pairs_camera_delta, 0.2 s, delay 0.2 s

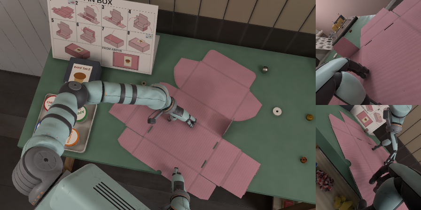R 65 282 1327, 1 20 98, 6 -98 19, 23, tips 13 15 91, 14 64 92, 5 37 63. L 87 67 1406, 1 37 93, -97 -22 10, 75, tips 12 4 105, 18 -85 106, 4 -81 105. Base. Camera 1347, 0 -37 -93

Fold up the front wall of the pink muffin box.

R: position x=+7 y=-6 z=+13 rotation rx=-0.1 ry=-0.2 rz=-0.1 grip=+1 thumb thumb_x=+0 thumb_y=+0 thumb_z=+0 index index_x=-1 index_y=+0 index_z=+0 middle middle_x=+0 middle_y=+0 middle_z=+0 | L: position x=-3 y=+5 z=+12 rotation rx=-0.4 ry=+0.2 rz=+0.2 grip=+4 thumb thumb_x=+1 thumb_y=+1 thumb_z=+0 index index_x=+0 index_y=+0 index_z=+0 middle middle_x=+0 middle_y=-4 middle_z=+1 | base forward=+0 left=+0 turn_left=+0.0
